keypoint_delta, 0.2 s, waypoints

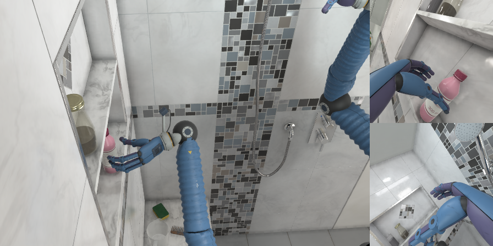R 325 360 907, -86 7 -51, -52 -18 84, 116, tips 15 -27 139, 23 111 142, 6 111 142, -11 112 137. L -230 826 791, -96 20 20, 21 5 98, 86, tips 15 9 141, 23 -92 142, 6 -92 142, -11 -92 138. Camera 2263, 0 67 74, 100 1 0

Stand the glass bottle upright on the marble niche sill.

R500500500 L546480490499502503499501494t500501500i500500500m500500500r500500500
